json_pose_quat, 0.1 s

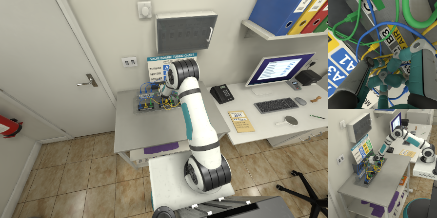R 795 7 963, 80 -15 -58, 12 99 -9, 15, tips 0 -3 143, 26 -8 108, 16 21 108, -5 15 146, 20 7 93. Base. Camera 16 173 1732, 58 -12 -81, -20 -98 0
{"arm": {"position": [0.795, 0.007, 0.963], "rotation": [0.453, 0.034, 0.888, -0.069], "gripper": 0.015, "thumb": [0.000, -0.003, 0.143], "index": [0.026, -0.008, 0.108], "middle": [0.016, 0.021, 0.108], "ring": [-0.005, 0.015, 0.146], "little": [0.020, 0.007, 0.093]}, "base": [0.000, 0.000, 0.000]}

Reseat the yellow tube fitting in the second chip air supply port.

{"arm": {"position": [0.795, 0.007, 0.968], "gripper": 0.011, "thumb": [0.000, 0.012, 0.131], "index": [0.026, -0.008, 0.109], "middle": [0.016, 0.022, 0.108], "ring": [0.000, -0.001, 0.138], "little": [0.020, 0.007, 0.094]}}
